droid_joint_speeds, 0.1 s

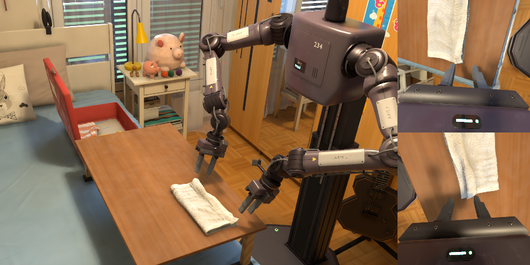R joints 61 45 -105 103 -34 -38 45, 447 -133 826, 37 13 -92, 93 -13 35, 44. L joints 34 53 -79 108 -26 -40 17, 424 134 826, 41 -21 -89, -91 -4 -41, 36. Torso joints 835. Base. Camera 1163 994 1751, -45 -74 -49, -87 49 6

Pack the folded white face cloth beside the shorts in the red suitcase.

[0.06, 0.03, 0.27, 0.18, -0.53, 0.11, 0.82, 0.60, -0.06, 0.37, 0.08, 0.46, 0.03, -0.09, 0.24, 0.64, -0.010, 0.000, 0.000, 0.00]
